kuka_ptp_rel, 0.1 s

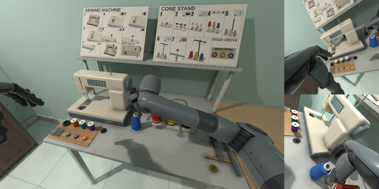R joints 58 41 -50 115 48 -81 46, 570 7 132, 0 -1 -100, 88 47 -1, 62, tips 16 7 123, 27 86 125, 6 86 124, -13 40 67. L joints -9 83 58 127 -87 99 -145, 359 299 319, 6 -4 -100, -100 -7 -5, 96, tips 17 13 122, 29 -106 123, 6 -107 125, -18 -107 121. Torso joints 534. Base. Head -3 34. Camera 138 -4 528, 83 -4 -56, -5 -100 0

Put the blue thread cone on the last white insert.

R: PTP_REL {A1 -0.77, A2 0.13, A3 -1.08, A4 -0.12, A5 -1.06, A6 1.22, A7 0.27}
L: PTP_REL {A1 0.02, A2 0.01, A3 0.04, A4 -0.06, A5 0.03, A6 0.04, A7 -0.04}
